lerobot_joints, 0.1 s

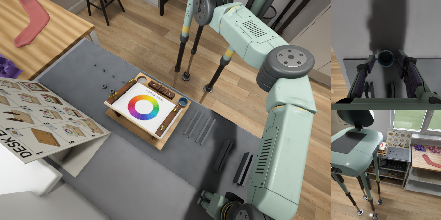R joints -60 101 100 54 75 88 5, 788 368 827, 0 0 -100, 3 -100 0, 52. Torso joints 592. Base. Camera 807 169 1375, -34 -18 -92, -57 82 5
{"j1.pos": -59.8, "j2.pos": 101.1, "j3.pos": 100.3, "j4.pos": 53.8, "j5.pos": 75.1, "j6.pos": 88.3, "j7.pos": 5.2, "grip.pos": 44, "t1.pos": 591.9, "forward.pos": 0.0, "left.pos": 0.0, "turn_left.pos": 0.0}

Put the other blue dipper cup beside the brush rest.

{"j1.pos": -59.8, "j2.pos": 101.1, "j3.pos": 100.3, "j4.pos": 53.8, "j5.pos": 75.1, "j6.pos": 88.4, "j7.pos": 5.2, "grip.pos": 10, "t1.pos": 591.9, "forward.pos": 0.0, "left.pos": 0.0, "turn_left.pos": 0.0}
